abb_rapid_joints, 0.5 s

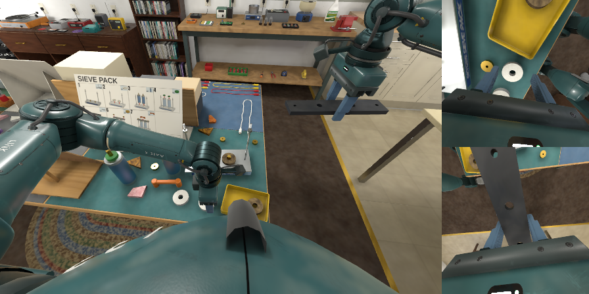R joints 102 45 -92 89 -82 97 -53, 507 -246 1104, 0 -1 -100, 99 11 0, 47. L joints 76 27 -106 112 -111 75 5, 344 64 858, 0 0 -100, -100 -9 0, 69. Torso joints 454. Base. Head 6 49. Camera 107 8 1379, 66 7 -75, 10 -99 0
T_ROB_R: MoveAbsJ [101.7,45.5,-92.0,88.9,-82.3,96.6,-52.8], vmax, fine, tool0;
T_ROB_R: g_MoveTo 47.3;
T_ROB_L: MoveAbsJ [75.7,26.6,-106.2,112.1,-111.3,74.7,5.2], vmax, fine, tool0;
T_ROB_L: g_MoveTo 68.8;
Set_torso [454.0];
Set_base [0.0,0.0,0.0];
Set_head [5.8,48.8];

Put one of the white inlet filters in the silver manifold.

T_ROB_R: MoveAbsJ [101.7,45.5,-91.9,88.8,-82.3,96.7,-52.8], vmax, fine, tool0;
T_ROB_R: g_MoveTo 35.6;
T_ROB_L: MoveAbsJ [78.7,43.4,-112.1,117.0,-112.1,68.2,-19.2], vmax, fine, tool0;
Set_base [-0.1,-0.1,0.0];
